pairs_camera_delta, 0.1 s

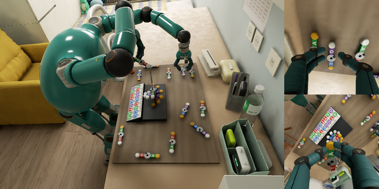R -28 -183 951, 20 73 65, 75 -54 37, 11, tips 0 -16 145, 12 12 147, -12 11 146. L 266 -168 1231, 16 64 75, -99 11 11, 30, tips 0 24 146, 12 -23 146, -12 -23 147. Base. Camera 1588, -13 -71 -69

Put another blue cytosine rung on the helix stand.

R: position x=+0 y=+1 z=-1 rotation rx=+0.2 ry=-0.1 rz=-0.2 grip=-11 thumb thumb_x=+0 thumb_y=+16 thumb_z=-7 index index_x=+0 index_y=-14 index_z=-6 middle middle_x=+0 middle_y=-10 middle_z=-4 | L: position x=+2 y=+6 z=+8 rotation rx=+0.2 ry=+0.1 rz=-0.1 grip=-1 thumb thumb_x=+0 thumb_y=+0 thumb_z=+0 index index_x=+0 index_y=+0 index_z=+0 middle middle_x=+0 middle_y=+0 middle_z=+0 | base forward=+0 left=+0 turn_left=+0.0
